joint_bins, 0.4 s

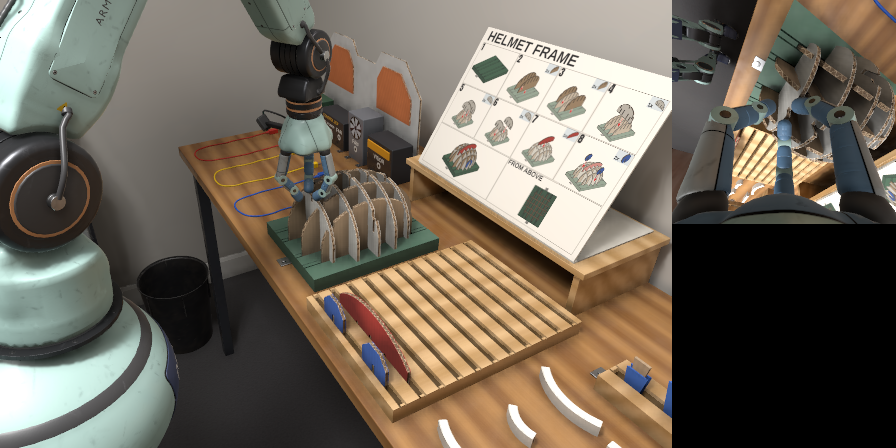R joints -26 26 114 -4 33 28, 392 200 114, 1 2 -100, 100 1 1, 21, tips 0 -19 146, 17 9 146, -15 9 146. Torso joints 291. Base. Camera 34 -594 587, 39 75 -53, 88 -47 -1

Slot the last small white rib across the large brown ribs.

128 119 128 126 138 129 78 128 121 129 135 132 128 119 133 129 128 128 128 128
